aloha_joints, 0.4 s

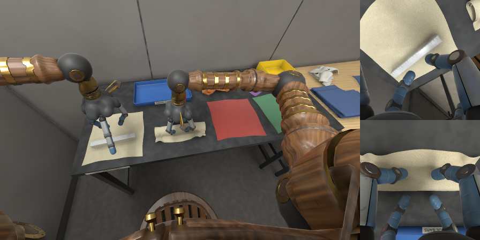R joints 39 78 -92 128 79 -96 44, 505 -75 50, 0 0 -100, 72 70 0, 69, tips 0 -46 177, 44 0 177, 0 43 177, -43 0 177. L joints 59 105 -95 132 -82 76 -11, 508 224 131, -1 0 -100, 14 -99 0, 36, tips 0 28 179, 146 0 157, 0 -28 179, -146 0 157. Torso joints 269. Base. Head -10 54. Camera 108 -12 653, 58 -10 -81, -17 -99 0
[1.031, 1.838, -1.663, 2.305, -1.424, 1.328, -0.186, 0.18, 0.000, 0.028, 0.179, 0.146, 0.000, 0.157, 0.000, -0.028, 0.179, -0.146, 0.000, 0.157, 0.686, 1.362, -1.607, 2.226, 1.379, -1.669, 0.766, 0.35, 0.000, -0.046, 0.177, 0.044, 0.000, 0.177, 0.000, 0.043, 0.177, -0.043, 0.000, 0.177, 0.269, 0.000, 0.000, 0.000, -0.172, 0.942]

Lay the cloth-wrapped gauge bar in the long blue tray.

[1.031, 1.838, -1.663, 2.305, -1.424, 1.329, -0.185, 0.19, 0.000, 0.028, 0.179, 0.146, 0.000, 0.158, 0.000, -0.029, 0.179, -0.146, 0.000, 0.157, 0.690, 1.346, -1.631, 2.219, 1.352, -1.658, 0.757, 0.40, 0.000, -0.049, 0.179, 0.049, 0.000, 0.179, 0.000, 0.049, 0.179, -0.049, 0.000, 0.179, 0.269, 0.000, 0.000, 0.000, -0.172, 0.942]
